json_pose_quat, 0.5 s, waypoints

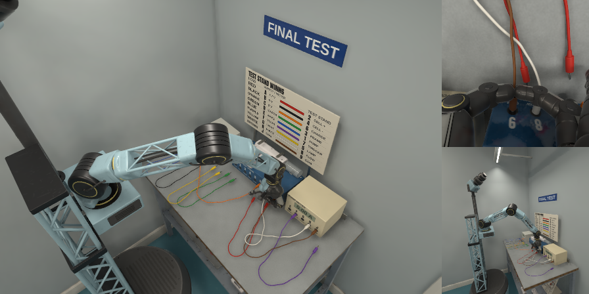R 721 -345 36, 5 0 -100, -5 100 0, 0, tips 0 -13 158, 30 111 168, 0 8 161, -30 98 175. Camera -34 -911 1326, 45 56 -69, 76 -65 -4
{"arm": {"position": [0.721, -0.345, 0.036], "rotation": [0.025, -0.023, 0.999, 0.002], "gripper": 0.000, "thumb": [0.000, -0.013, 0.158], "index": [0.030, 0.111, 0.168], "middle": [0.000, 0.008, 0.161], "ring": [-0.030, 0.098, 0.175]}}

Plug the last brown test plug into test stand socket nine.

{"arm": {"position": [0.734, -0.345, 0.038], "rotation": [0.045, -0.048, 0.998, 0.003], "thumb": [0.000, -0.009, 0.155], "middle": [0.000, 0.002, 0.158], "ring": [-0.030, 0.097, 0.176]}}
